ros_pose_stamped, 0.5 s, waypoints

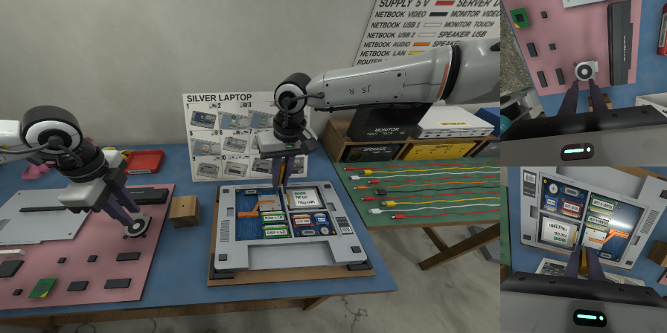R 494 -86 928, 0 -1 -100, -17 99 -1, 17. L 394 307 913, 0 0 -100, 100 5 0, 26. Base. Head 0 45. Camera 151 0 1332, 71 0 -71, 0 -100 0
right_pose: {position: {x: 0.4939, y: -0.0859, z: 0.9278}, orientation: {x: -0.085, y: 0.996, z: -0.004, w: 0.002}}
right_gripper: {position: 0.0170}
left_pose: {position: {x: 0.3941, y: 0.3066, z: 0.9132}, orientation: {x: 0.688, y: 0.726, z: 0.002, w: 0.001}}
left_gripper: {position: 0.0261}
base: {forward: 0.0000, left: 0.0000, turn_left: 0.000}
head: {pan: -0.001, tilt: 0.785}

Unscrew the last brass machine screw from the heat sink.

right_pose: {position: {x: 0.4943, y: -0.0879, z: 0.9229}, orientation: {x: -0.617, y: 0.787, z: 0.000, w: -0.002}}
right_gripper: {position: 0.0000}
left_pose: {position: {x: 0.3946, y: 0.3065, z: 0.9131}, orientation: {x: 0.688, y: 0.726, z: 0.002, w: 0.001}}
left_gripper: {position: 0.0256}
base: {forward: 0.0000, left: -0.0001, turn_left: 0.000}
